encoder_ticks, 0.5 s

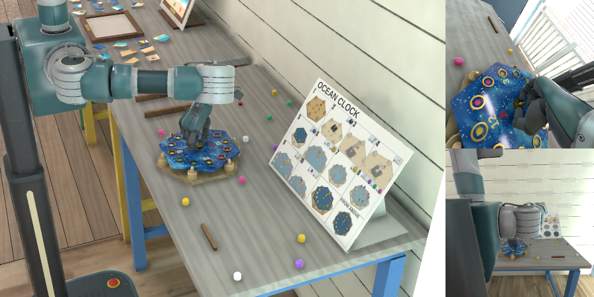R joints 90 25 -113 98 109 -97 -144, 405 -89 43, 0 1 -100, -84 -55 -1, 9, tips 15 29 107, 19 63 108, 6 43 68, -10 40 61, -21 40 55. Torso joints 732. Base. Camera -107 -1538 1049, 32 77 -55, 93 -38 0
3070,2338,765,3157,3292,950,413,9,15,29,107,19,63,108,6,43,68,-10,40,61,-21,40,55,732,0,0,2048

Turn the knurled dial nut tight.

3063,2470,783,3145,3454,1154,778,0,19,49,97,22,43,97,6,43,64,-10,41,58,-21,40,53,726,0,0,2048
